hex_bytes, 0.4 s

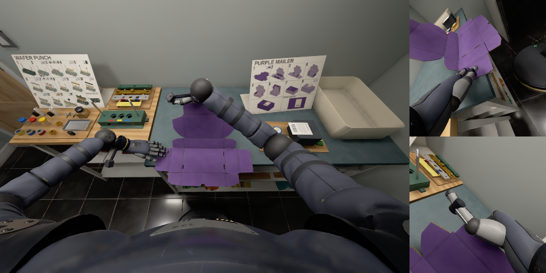R -49 483 470, -1 100 3, -22 -4 98, 0, tips 115 44 45, 19 35 108, 5 38 106, -9 36 102, -33 99 105. L -304 673 303, -8 100 1, -98 -7 -17, 31, tips 56 -104 74, 26 -143 97, 4 -156 98, -18 -144 98, -40 -122 85. Base. Head 0 57. Camera 1548, 0 84 55, 100 0 0

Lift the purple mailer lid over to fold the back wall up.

99943E6BF9117FD782FFF8008008008097EE7F1800800800800800800800800800800800800800800800D688008008008008008007FF822819800800800800800800800800800800800
